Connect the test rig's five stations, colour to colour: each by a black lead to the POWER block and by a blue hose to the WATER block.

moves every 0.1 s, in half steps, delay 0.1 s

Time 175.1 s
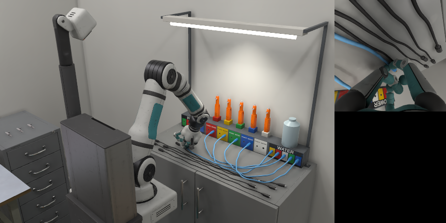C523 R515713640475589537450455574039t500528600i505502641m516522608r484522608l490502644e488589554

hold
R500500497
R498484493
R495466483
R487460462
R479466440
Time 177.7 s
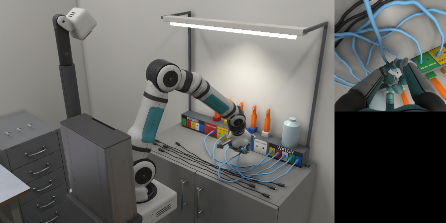C523 R580698601523590538548456576039t500528600i505501641m516522608r484522608l490501644e492584534

R570522534501522498500
R561526523501514498500
R549524516501508498500
R535520510500506497500
R517510504
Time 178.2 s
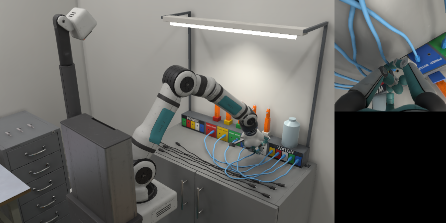C523 R599705609530589534560455567039t500528600i505501641m516522608r484522608l490501644e507593544

hold
hold
R498502499
R499502502
R502502507497496503500
R507500513496494505500
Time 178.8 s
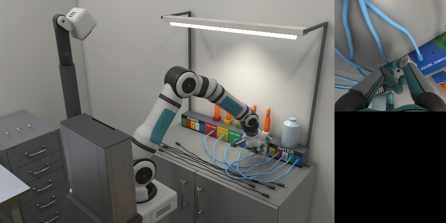C523 R599705609531589533559455566039t500528600i505501641m516522608r484522608l490501644e507593545

R506500512
R504500508499500502500
R505500504
R505500504
R506498502
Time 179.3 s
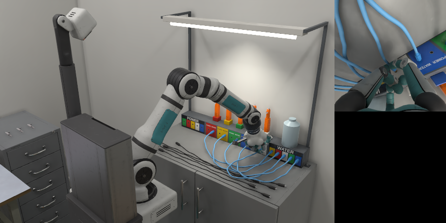C523 R601705612527591532559458569039t500528600i505501641m516522608r484522608l490501644e510596546

R507498503
R506498502
hold
hold
hold
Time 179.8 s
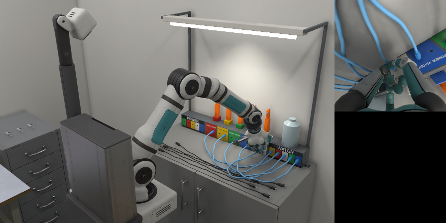C523 R602705613527591532559458569039t500528600i505499641m516522608r484522608l490498644e510596547

R506500502504500495500
R509498505509502492500
R509496508510502490500
R512496510510502490500
R512496510510502490500
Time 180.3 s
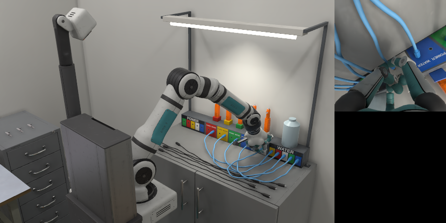C523 R602704613532588537557452566039t500528600i505495642m516522608r484522608l490495645e509595546

R514496511512502489500
R516496513513500487500
R518496512512500489500
R520496514509502492500
R522494518
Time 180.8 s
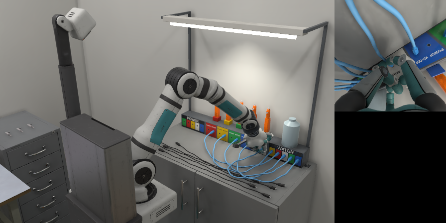C523 R603703615538582544554442561039t500528600i506489642m516522608r484522608l490488645e508594545

R523494519
R524494522
R524496522
R525496523
hold
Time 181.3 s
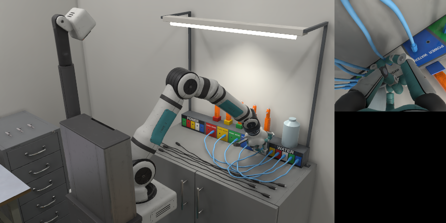C523 R605702616538582544555442561039t500528600i507485643m516522608r484522608l490482645e509595545

R522498520
hold
hold
R525496520
R529494521
